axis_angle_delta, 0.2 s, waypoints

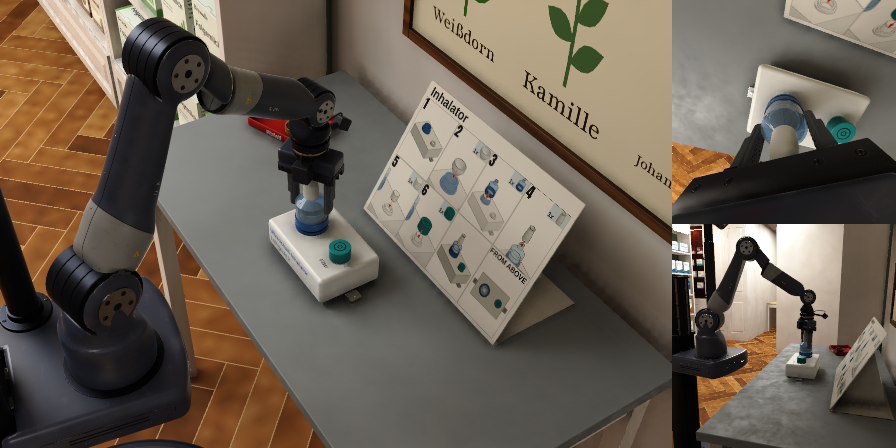R 478 178 124, 0 0 -100, 68 -74 0, 58. Camera 53 -981 1217, 28 68 -68, 93 -38 0

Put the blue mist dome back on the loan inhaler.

position: 0.0 -0.1 0.1; rotation: -0.04 -0.07 -1.00 5.8; gripper: 6.8
